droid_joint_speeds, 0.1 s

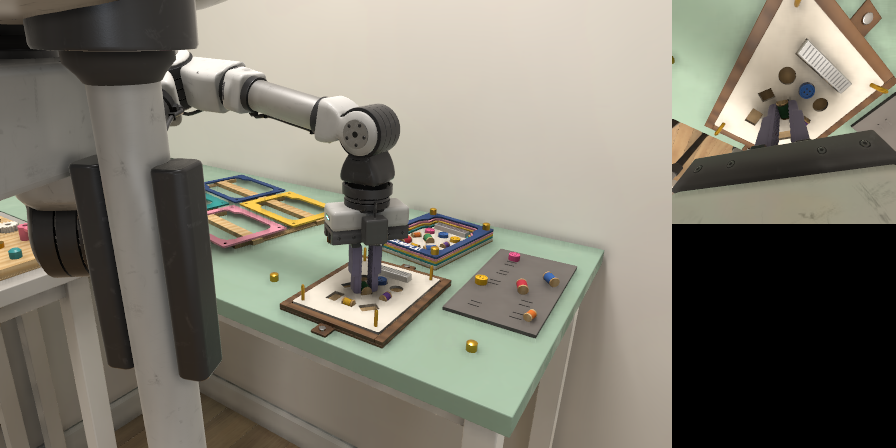R joints -22 109 85 133 72 81 -140, 474 -252 25, -1 0 -100, 50 -87 0, 15. Torso joints 543. Base. Camera -205 -377 371, 91 23 -35, 25 -97 1

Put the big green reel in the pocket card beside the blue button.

[0.00, -0.01, 0.00, 0.00, 0.00, 0.00, 0.04, 0.73, 0.000, 0.000, 0.000, 0.00]
